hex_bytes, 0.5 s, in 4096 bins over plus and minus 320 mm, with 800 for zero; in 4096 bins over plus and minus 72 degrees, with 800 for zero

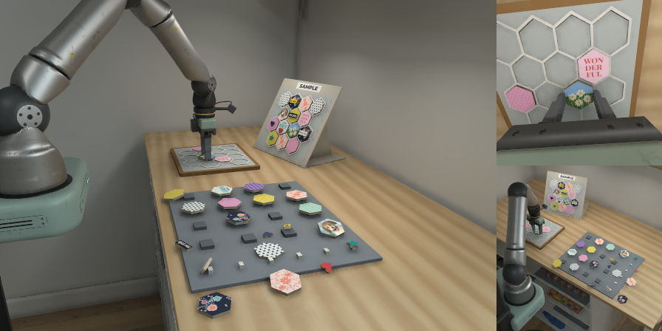R -136 377 1243, 0 100 0, 28 0 -96, 49. Camera 1230, 0 32 95, 100 0 0

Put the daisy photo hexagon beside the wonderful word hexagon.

8017FF81A8008008006A8
